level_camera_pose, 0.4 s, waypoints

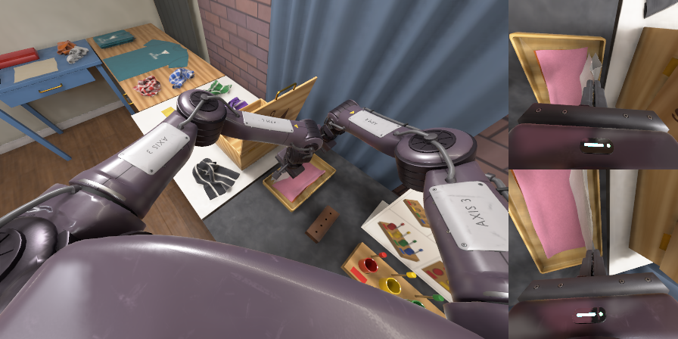R 265 617 522, -17 96 24, -62 -30 73, 2. L 126 619 405, -8 95 31, -61 -29 73, 2. Base. Camera 752, 0 84 55, 100 0 0
R566654380483596524438470573002 L532655351492595531439471573002 B500500500

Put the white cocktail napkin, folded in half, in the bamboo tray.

R575669370482596520438473574003 L541669341493595529438473574003
